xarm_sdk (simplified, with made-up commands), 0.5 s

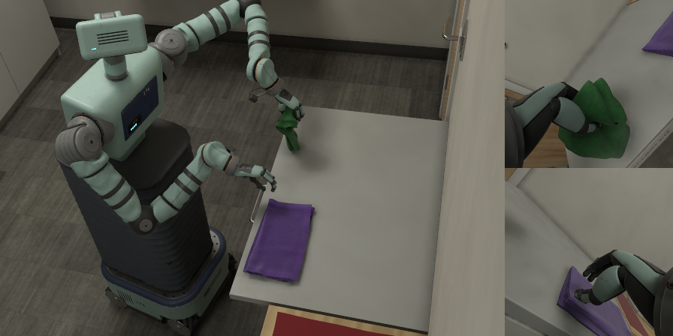R 521 30 850, 48 5 -88, 87 9 48, 26, tips 13 20 104, 18 59 105, 3 59 106. L 493 266 921, 0 0 -100, -99 -10 0, 15, tips 12 -23 105, 18 -51 105, 4 -50 105. Base. Camera 1211 -1072 2320, -38 57 -73, 88 46 -10
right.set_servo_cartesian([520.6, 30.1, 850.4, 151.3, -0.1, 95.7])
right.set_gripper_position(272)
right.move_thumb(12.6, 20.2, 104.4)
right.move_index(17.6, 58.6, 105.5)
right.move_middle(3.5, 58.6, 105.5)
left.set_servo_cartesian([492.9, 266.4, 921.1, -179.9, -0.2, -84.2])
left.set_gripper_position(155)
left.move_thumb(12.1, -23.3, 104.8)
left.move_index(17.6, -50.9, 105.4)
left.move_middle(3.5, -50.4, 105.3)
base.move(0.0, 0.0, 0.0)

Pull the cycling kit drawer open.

right.set_servo_cartesian([520.4, 29.0, 850.6, 151.3, -0.1, 95.8])
right.move_thumb(12.4, 20.2, 104.8)
right.move_index(17.6, 58.5, 105.5)
left.set_servo_cartesian([492.8, 265.2, 921.7, -179.8, -0.1, -84.2])
left.set_gripper_position(0)
left.move_thumb(13.1, -29.3, 103.7)
left.move_index(17.7, -47.0, 104.5)
left.move_middle(3.7, -47.6, 104.3)
base.move(-93.4, -81.6, 6.3)
